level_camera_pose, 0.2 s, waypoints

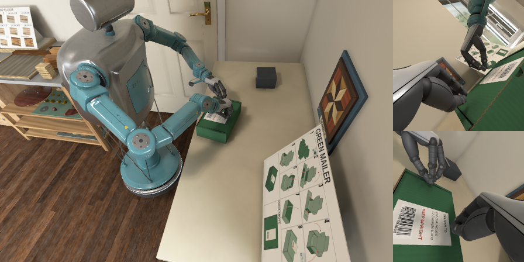R 69 719 724, 14 99 10, 81 -17 56, 0, tips 13 46 122, 18 52 126, 4 49 125. L 64 722 865, 42 72 -56, -43 70 57, 0, tips 15 -43 122, 21 -53 126, 4 -52 125. Base. Camera 1561, -7 74 66, 100 10 0
R517680431514599510581483556000t500500500i500500500m500500500 L516680466542572444457570557000t500500500i500500500m500500500 B500500500

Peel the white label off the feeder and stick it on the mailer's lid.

R510672423514599510581483556000t503493500i502504498m499511500 L519673473542572444457570558045t501529502i501475499m499473500
